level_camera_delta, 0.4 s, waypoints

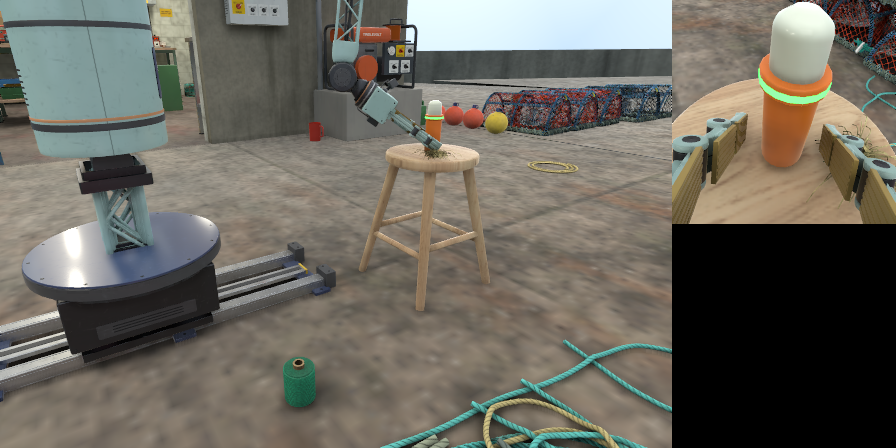R 296 258 1331, 82 57 -2, -3 0 -100, 86. Camera 740, 0 37 93, 100 1 0

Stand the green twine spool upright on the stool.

R418468490500506500499
